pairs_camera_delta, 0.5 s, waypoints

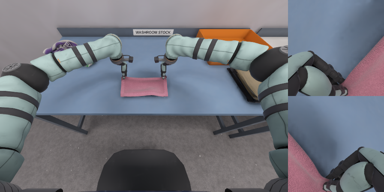R 115 -117 574, 3 82 58, -7 -57 82, 0, tips 14 28 105, 18 41 105, 3 42 104. L -116 -117 573, -2 82 57, -7 57 -82, 0, tips 12 -28 105, 18 -41 105, 3 -40 105. Base. Head 0 46. Camera 1275, 0 -52 -85

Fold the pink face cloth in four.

R: position x=+0 y=-12 z=+25 rotation rx=-6.0 ry=+0.5 rz=-0.2 grip=-1 thumb thumb_x=+5 thumb_y=+41 thumb_z=-25 index index_x=-3 index_y=-25 index_z=-16 middle middle_x=+1 middle_y=-10 middle_z=-6 | L: position x=+0 y=-12 z=+25 rotation rx=-5.8 ry=-0.4 rz=+0.4 thumb thumb_x=+6 thumb_y=-41 thumb_z=-24 index index_x=-4 index_y=+24 index_z=-15 middle middle_x=+2 middle_y=+13 middle_z=-8
